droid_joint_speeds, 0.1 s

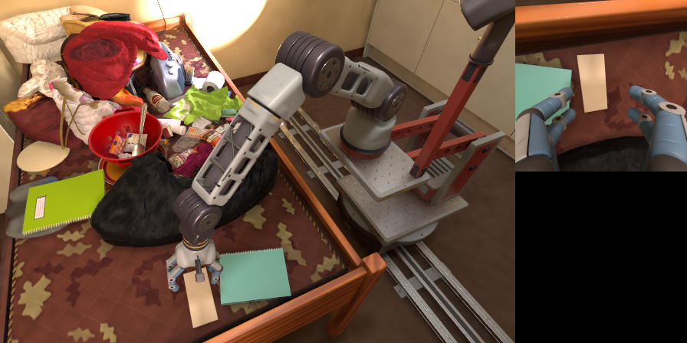R joints -17 51 80 0 36 25, 1003 217 722, 21 7 -97, 97 -14 20, 81, tips 18 -49 147, 18 49 147, -18 49 147, -18 -49 147. Torso joints 266. Base. Camera 981 592 1504, -26 -61 -74, -91 40 -1

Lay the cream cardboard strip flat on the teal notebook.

[0.00, 0.15, -0.07, 0.00, -0.04, -0.15, 0.35, 0.000, 0.000, 0.000, 0.000, 0.000, 0.000, 0.000, 0.000, 0.000, 0.000, 0.000, 0.000, 0.000, 0.000, 0.000, 0.00]
